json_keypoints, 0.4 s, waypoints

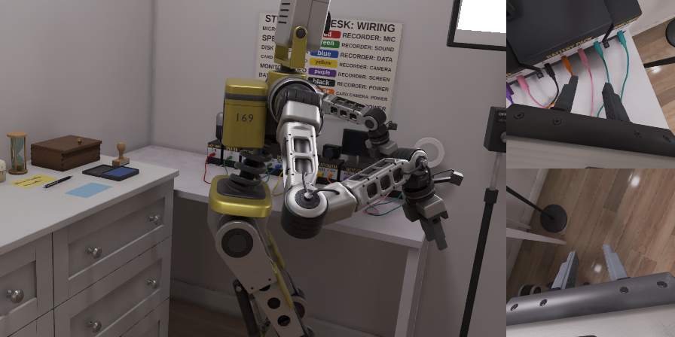R 383 -321 880, 46 8 -89, 17 -99 0, 41. L 461 366 858, 40 20 -89, 47 -88 1, 40. Base. Camera -117 -1500 1346, 5 96 -26, 100 -4 8
{"right": {"points": [328.5, -330.4, 986.7, 378.1, -290.7, 880.6, 388.3, -350.4, 880.3]}, "left": {"points": [413.5, 341.9, 964.8, 475.5, 339.9, 857.8, 447.4, 393.0, 857.4]}, "base": [0.0, 0.0, 0.000]}

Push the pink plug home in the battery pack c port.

{"right": {"points": [328.6, -330.4, 987.0, 378.3, -290.8, 880.8, 388.4, -350.5, 880.6]}, "left": {"points": [373.2, 344.5, 976.5, 429.5, 316.5, 870.0, 427.0, 376.6, 869.8]}}
